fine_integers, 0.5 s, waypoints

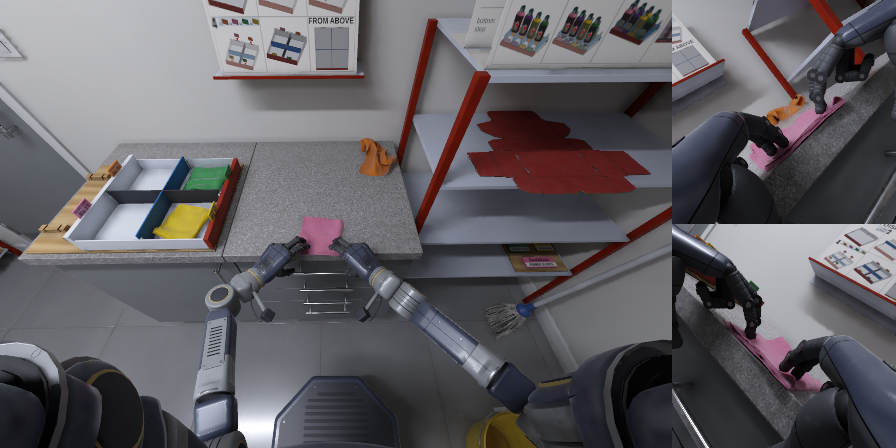R 481 -16 -14, 50 41 -76, 58 48 65, 77, tips 15 1 125, 24 93 125, 6 93 125, -9 41 66, -21 39 60. L 485 114 -16, 53 -43 -73, -56 46 -69, 78, tips 14 -1 124, 24 -94 125, 6 -94 125, -10 -40 66, -21 -39 59. Base. Head 0 52. Camera 107 0 636, 61 0 -79, 0 -100 0
48053,-1643,-1356,11491,24381,9048,7722,1493,93,12476,2373,9286,12473,624,9343,12481,-948,4068,6578,-2114,3908,5970,48464,11355,-1632,-11417,24012,-9523,7793,1445,-81,12417,2356,-9358,12495,574,-9390,12514,-981,-4004,6621,-2144,-3911,5949,0,0,0,-4,9076

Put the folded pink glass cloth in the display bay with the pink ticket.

45972,-1628,-1502,11500,24434,8974,7419,1501,103,12478,2380,9173,12485,624,8845,12577,-951,4067,6496,-2083,3914,5914,46114,11338,-1783,-11425,24061,-9475,7430,1453,-85,12419,2352,-8975,12545,686,-8968,12507,-983,-4007,6632,-2111,-3906,5890,0,4,0,-10,9074
